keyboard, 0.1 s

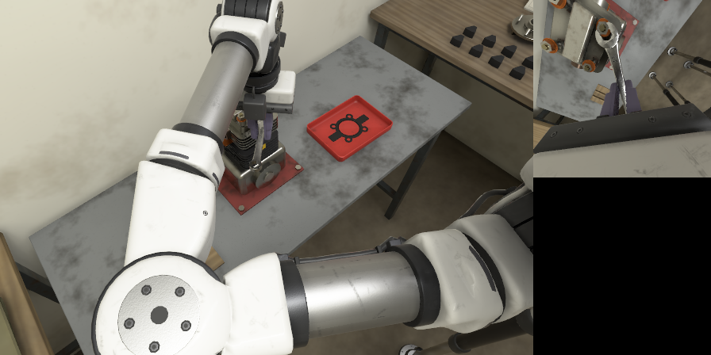R -30 480 414, -1 100 1, 99 1 -13, 12. Base. Camera 1458, -4 84 55, 100 4 0

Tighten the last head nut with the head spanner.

> r2 s3 x12
